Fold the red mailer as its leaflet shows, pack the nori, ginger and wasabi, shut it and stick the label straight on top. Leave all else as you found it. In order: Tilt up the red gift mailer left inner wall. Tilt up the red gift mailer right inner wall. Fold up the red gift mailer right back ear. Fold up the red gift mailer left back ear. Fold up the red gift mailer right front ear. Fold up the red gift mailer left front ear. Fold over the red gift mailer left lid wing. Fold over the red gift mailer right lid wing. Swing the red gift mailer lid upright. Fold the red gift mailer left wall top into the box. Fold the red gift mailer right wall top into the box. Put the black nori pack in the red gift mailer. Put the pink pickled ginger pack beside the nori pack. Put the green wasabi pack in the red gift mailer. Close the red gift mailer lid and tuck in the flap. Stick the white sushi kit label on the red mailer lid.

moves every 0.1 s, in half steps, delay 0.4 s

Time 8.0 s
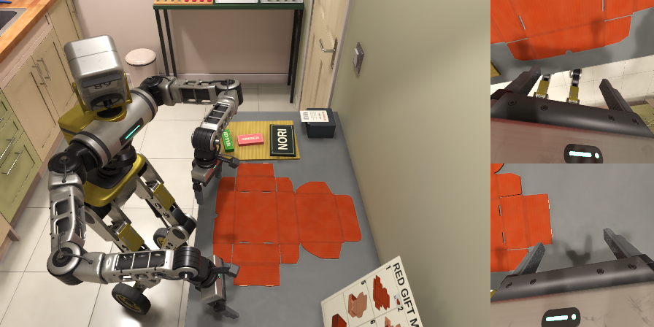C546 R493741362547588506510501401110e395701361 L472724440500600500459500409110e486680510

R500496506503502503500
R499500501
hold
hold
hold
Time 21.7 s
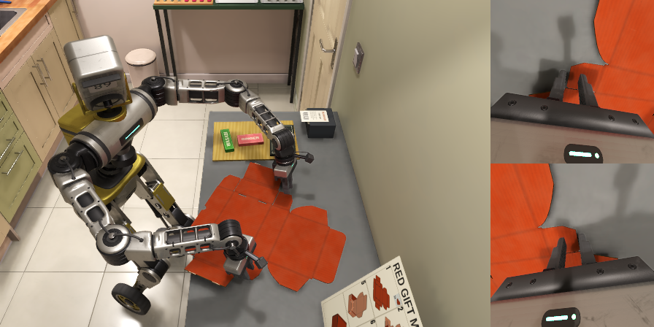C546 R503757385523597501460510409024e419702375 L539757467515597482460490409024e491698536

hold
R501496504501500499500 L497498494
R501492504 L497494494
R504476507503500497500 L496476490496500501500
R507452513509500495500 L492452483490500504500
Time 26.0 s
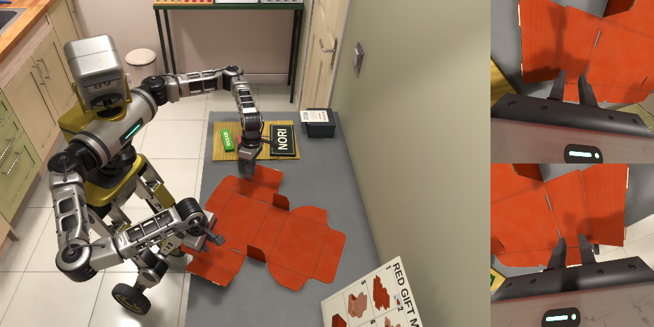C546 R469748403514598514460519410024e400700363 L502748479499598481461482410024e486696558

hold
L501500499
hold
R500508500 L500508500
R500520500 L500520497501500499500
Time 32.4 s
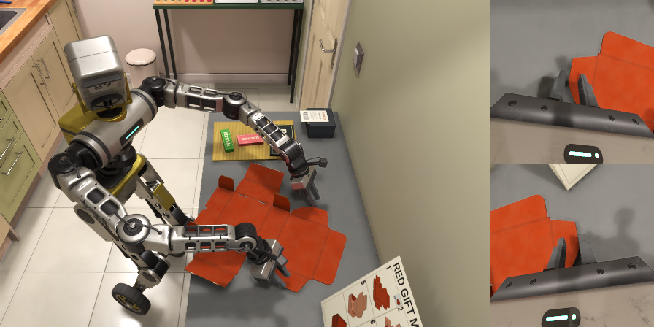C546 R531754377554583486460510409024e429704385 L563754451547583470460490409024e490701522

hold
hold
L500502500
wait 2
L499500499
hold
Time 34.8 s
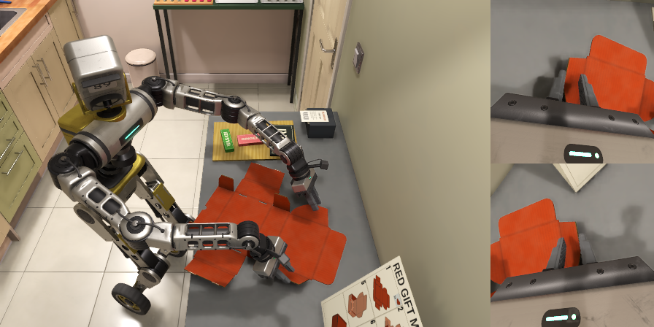C546 R534750382558581491459519411025e430704388 L562750445546581463461481410025e489702518

R519532540517500492500 L480530458483500508500
R516542534511500495500 L485540467487500504500
R511548523506500497500 L491550476
R505540514 L495542486499500501500
R503522506 L497520494
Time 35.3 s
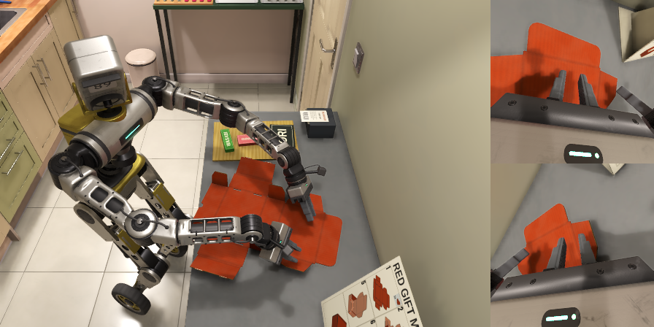C546 R541749397565575509463541417024e433706391 L555749429537575446463459417024e487705514

R500510503
hold
hold
hold
R493470490 L505470514e512478522
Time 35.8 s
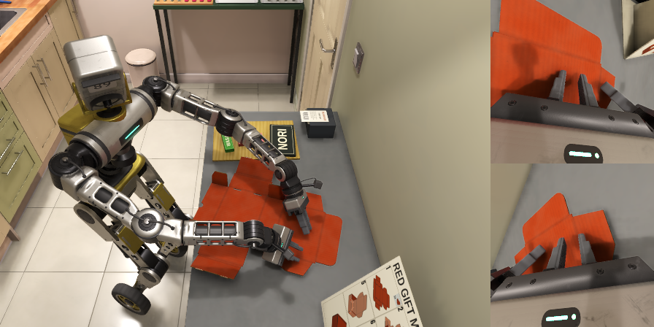C546 R543758402567573513464547419024e435712397 L553758424536573442464453419024e485711509

R485436470 L513436531
R476424446496500501500 L524426554503500497500
R468440437491498505500 L525440567507502496500
R463452447486492508500 L514452573513508493500
R458456471481484509500 L491458572516518491500
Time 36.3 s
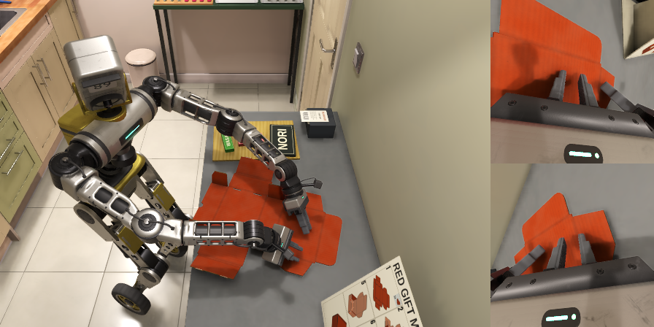C546 R543756401567573513464547419024e434711395 L553756425536573442464453419024e486709511

R455468496481474509500e477472467 L466472568514526489500
R456482514484468509500 L447484564507532490500
R456490523486466511500 L438494559506536492500e493500595
R455490526487466512503 L435496556506538492496e489498585
R457490527488466511500 L432498551506538492500e485502575
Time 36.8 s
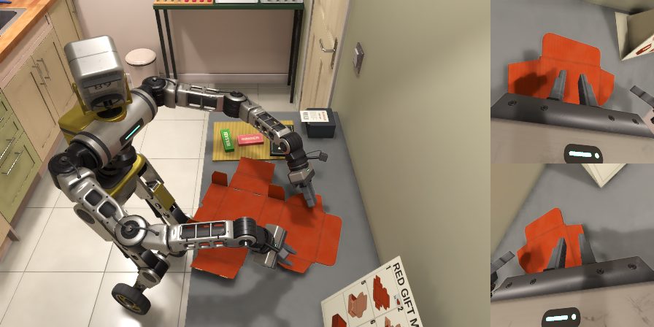C546 R534740388562578509467536413024e428703384 L556740442536576446457462418024e490702527

R458494529487466510506 L430502545504536493497e484502565
R462498533487466510500 L427504539504536493500
R465500533487468510509 L425506538506538492496
R467502537488468511500 L426506535506538492500
R468504539488466511508 L426506535506536494497
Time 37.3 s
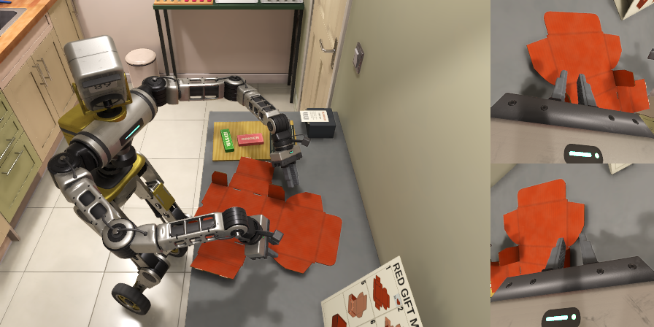C546 R522736394551585516494522403027e423699378 L540737458525577441430473435020e488701551

R471504542487466510500 L427506536506536494500
R471504539486466511509 L425506538506536492500
R471504539486466511500 L425506538506536492500
R471504539487466510508 L427504536506536492496e476490539
R469506540487466510500 L427506536506536492500
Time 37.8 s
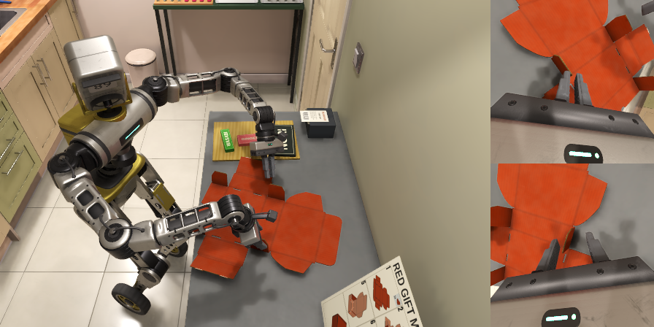C546 R512736403537591519524511403050e422698377 L520738468510578439410481461010e482702566

R469506540488466511509 L427506533504536493495
R472506540488466511500 L429510529504536493500
R475508543487466510507 L429514524506536492500
R479514548487468510500 L430518514506536492500
R484520553487468510507 L432524507506536492500
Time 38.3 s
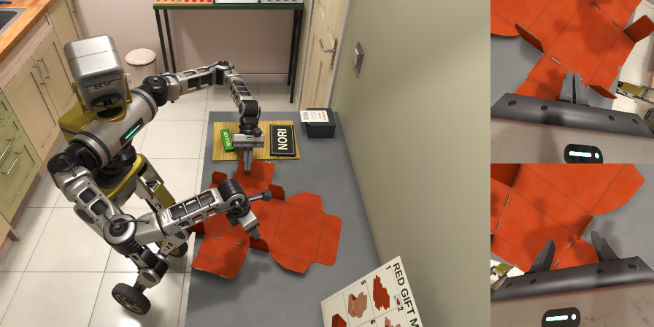C546 R504737414523596517553502415067e425696380 L500740478497581442401491493002e476701577

R491528561487466510500e531498542 L434532497504534493500
R498536568487466510506e537500553 L439538489506530494500
R501540571487466510500 L458542479504518496500
R503538567487470510500 L477540473501508499500
R502522540491482505500 L489524480
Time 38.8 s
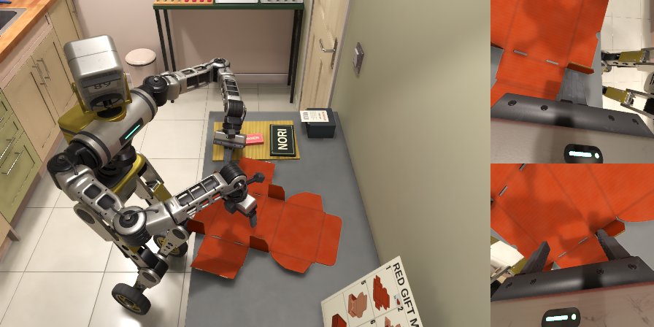C546 R497740427509599510577499436090e430696386 L480744483485585449403498526000e472701581

R500508514
hold
hold
hold
hold
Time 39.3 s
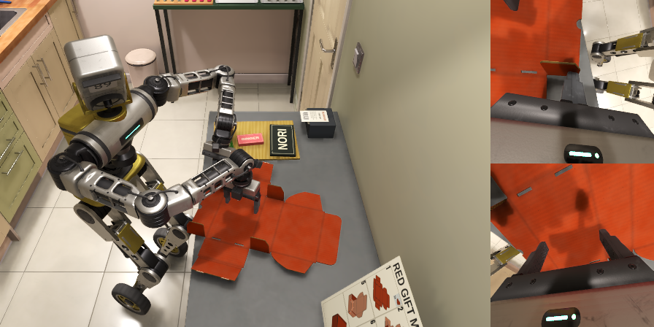C546 R497749443500600500591500459096e439697401 L470754478480587454409500541000e476706575

hold
L503498500
hold
hold
hold
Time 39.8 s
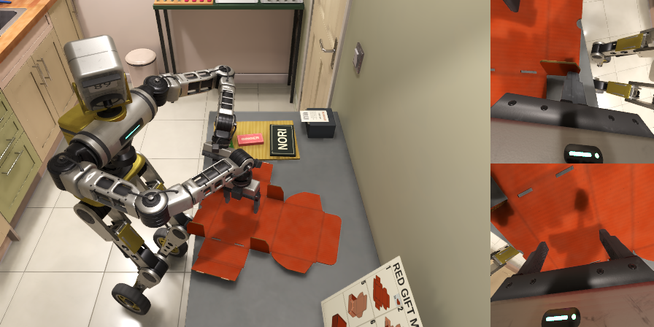C546 R497749443500600500591500459096e439697401 L470754478480587454409500540000e476706575

R498488483506512497500 L523476522497488503500
R497476467513524493500 L546454542496476507500
R494470462516530493500 L553454535494470508500
R494474464516530493497 L549468517493468510500
R499478465516530493500 L549476506494466511500
R505480468516530493493 L548480501496464510500
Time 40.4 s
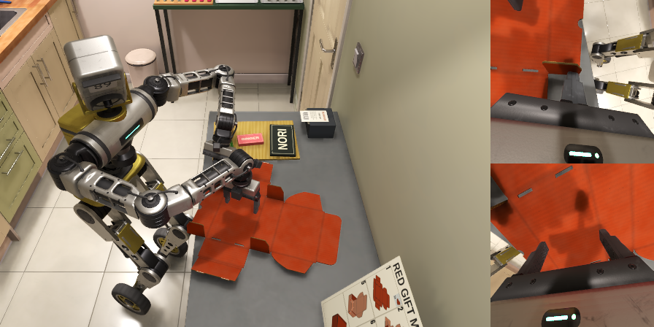C546 R497749442501600501590500456096e438697399 L472752480481586453407500537000e475705578

R515484472516530493500 L550484497494464508500e496490507
R525488477516530493491 L551486496493466510510e498488504
R532494481516530493500e490500490 L557490493494466511507e504496499
R539498483514530492490 L561494489496464510500
R543500484514530492500 L564498486494464508500
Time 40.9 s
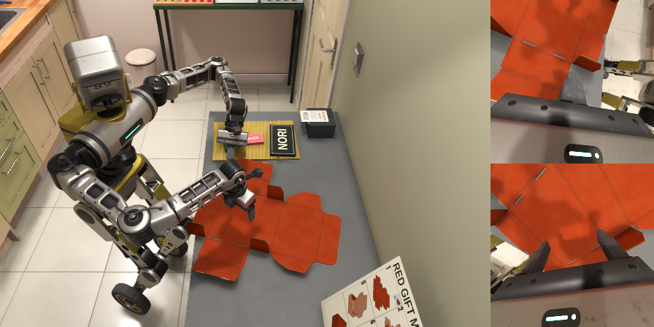C546 R497742432510598515574502433088e430697386 L486743485490582444401492507000e469701585

R546502487516530493490 L568502485493466510507
R547502488514530492500 L571502485493466510500
R547502486514530492490 L570502486494464508504
R546502487514530492500 L568500485494464508500
R546502487514530492490 L570500483494466508504
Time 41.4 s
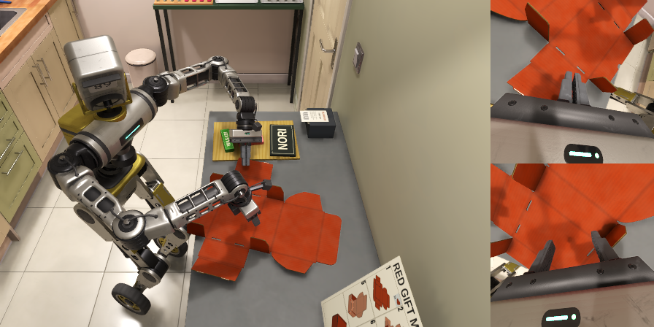C546 R506740427522594524552509415069e428698384 L502740483502578438405483475004e471700583

R546502487516530493500 L571500485494466508500
R546502487516530493491 L570502486493464510504
R547504488514530492500 L570502483493464510500e519498471
R548506487514532492494 L570504483494466508500
R549514484514532492500 L570510481494466508500
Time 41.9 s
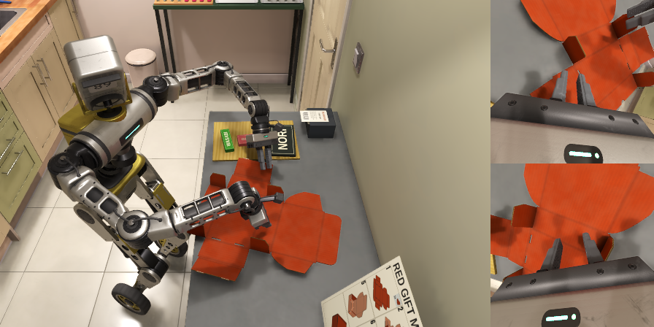C546 R518741423536589529528519406039e430701387 L521741479516575436420472447018e476702577

R549522484514530492500 L567520478494464508500
R550530486514530492500 L567532472494464508500
R551536484514530492500 L567538469493466510500
R553542483514530492500 L566542468493466510500
R550540483514528492500 L562540469494468508500
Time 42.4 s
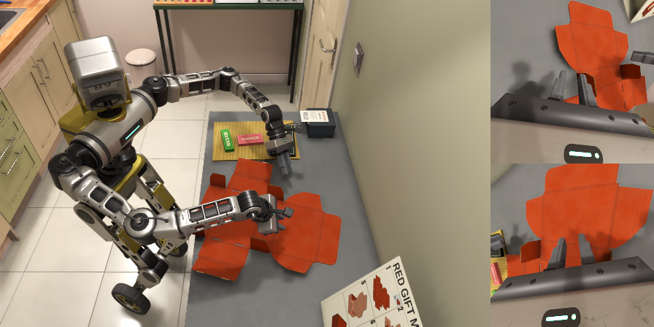C546 R531742420550582528501532405024e433704391 L540742475530573439443462427022e482703567

R529526489509518495500 L537526481497480506500
R510508496
L501498501501498499500
hold
hold
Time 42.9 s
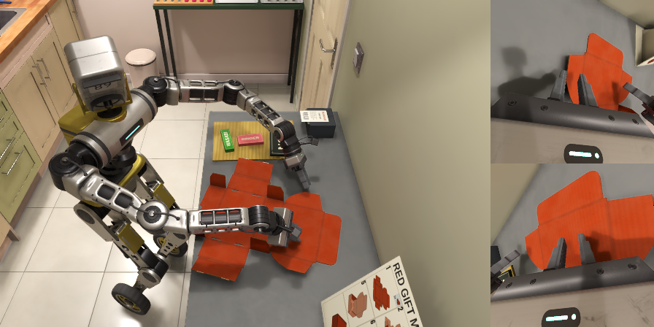C546 R545752416563574524479546414024e438709403 L558752467542573446473453416022e487708550

R499512499 L499510496
R499524499 L497520491
R499530499 L497526491
R497526500 L497520491
R499516501 L493498481e503494489
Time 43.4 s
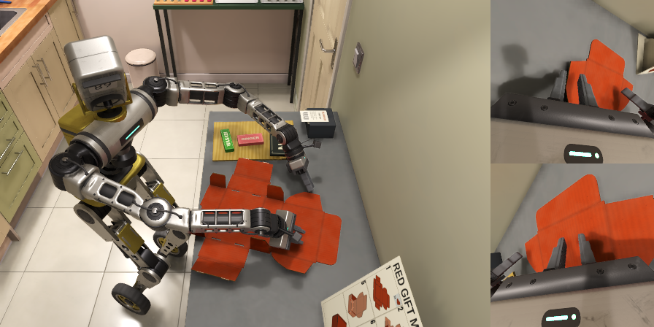C546 R546753415564573523477547415024e439709405 L560753466543573448476453415022e488708548

L492476469e505482485
L491464462
L486466453
L483474447
L483482444
